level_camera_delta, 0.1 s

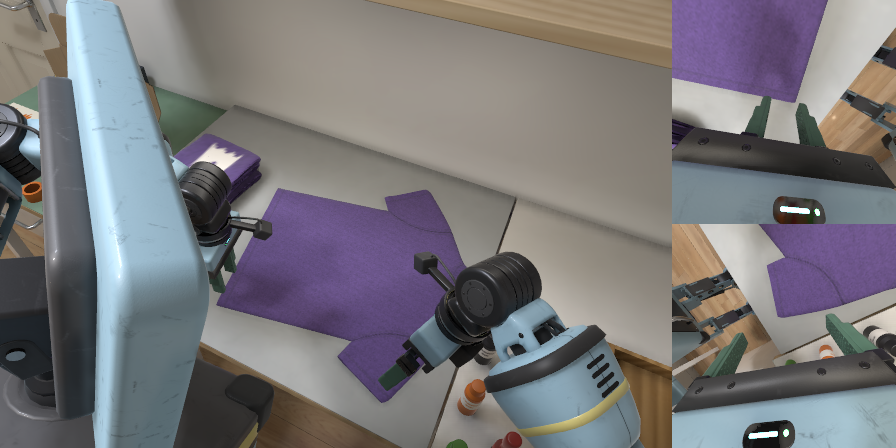R 124 620 302, -31 95 7, 71 18 69, 110. L -189 676 481, 0 100 0, -27 0 -96, 36. Base. Camera 743, 1 74 67, 100 -2 0

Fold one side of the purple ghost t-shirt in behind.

R479500512502482493500 L500500500
